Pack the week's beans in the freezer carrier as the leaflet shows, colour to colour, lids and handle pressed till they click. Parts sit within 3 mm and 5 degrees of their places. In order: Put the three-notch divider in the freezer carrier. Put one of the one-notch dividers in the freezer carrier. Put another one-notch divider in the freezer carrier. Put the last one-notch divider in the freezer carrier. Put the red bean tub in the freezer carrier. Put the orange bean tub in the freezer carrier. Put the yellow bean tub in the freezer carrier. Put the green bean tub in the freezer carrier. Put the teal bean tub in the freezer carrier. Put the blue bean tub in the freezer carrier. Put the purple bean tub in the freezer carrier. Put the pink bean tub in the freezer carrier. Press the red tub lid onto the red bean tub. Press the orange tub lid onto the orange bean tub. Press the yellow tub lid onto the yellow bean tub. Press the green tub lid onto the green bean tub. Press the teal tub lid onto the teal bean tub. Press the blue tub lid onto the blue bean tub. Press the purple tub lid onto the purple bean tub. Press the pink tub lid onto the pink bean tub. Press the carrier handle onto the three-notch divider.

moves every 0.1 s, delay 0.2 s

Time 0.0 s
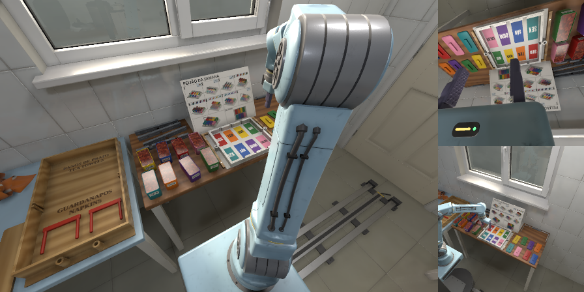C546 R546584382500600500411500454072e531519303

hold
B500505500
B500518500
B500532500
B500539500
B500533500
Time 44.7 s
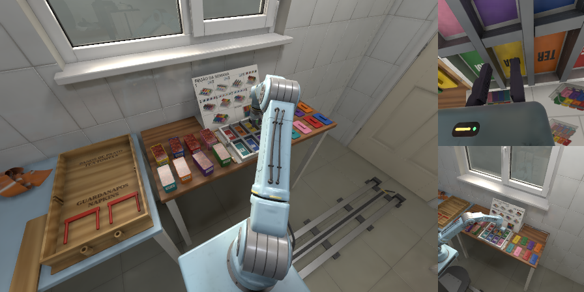C546 R549650435500600501411500454036e545564364

R453491479
R453492479499499500500
R453493478
R452494478
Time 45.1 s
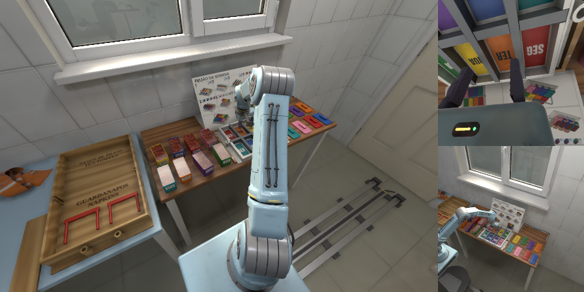C546 R529646426500600501411500454064e536553358

R452494479
R452494479
R452494479500499500500
R452494479
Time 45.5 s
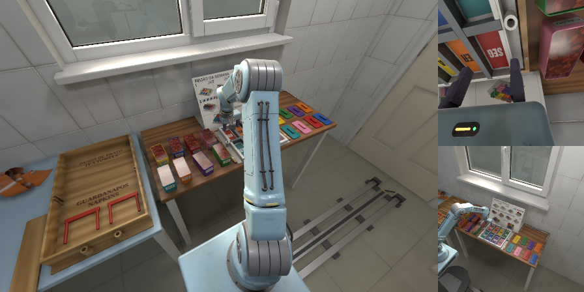C546 R508643417500600500412500453064e525547352

R452495480
R452495479
R452495479
R453498480499499500500
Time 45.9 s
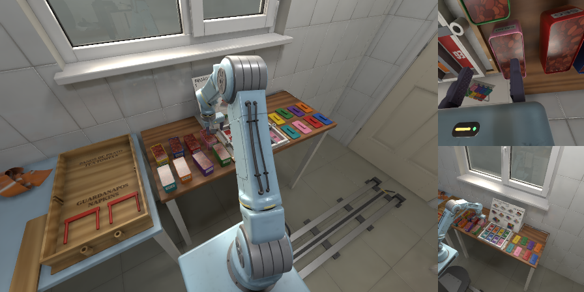C546 R487641408500600500412500452064e514543347

R457501482
R464505485
R475508489
R487508495
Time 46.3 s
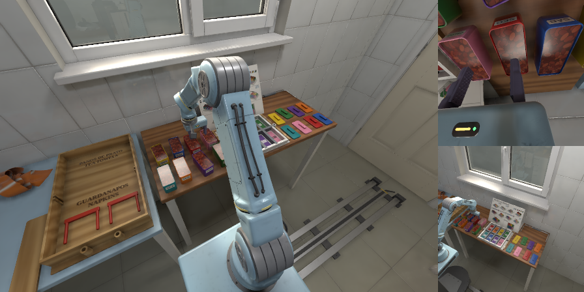C546 R467640400500600500412500452064e504543343

R495504498
hold
hold
R498510505
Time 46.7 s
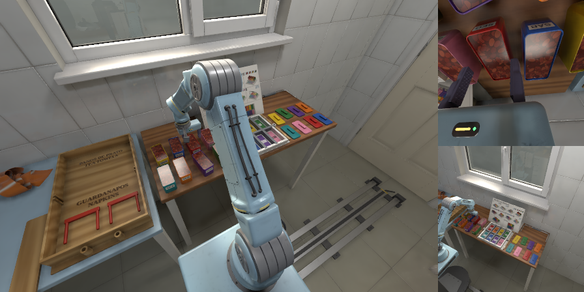C546 R462643398500600500412500452064e499544343

R497521508
R497526508
R499523505501500500460
R501515503501500500460
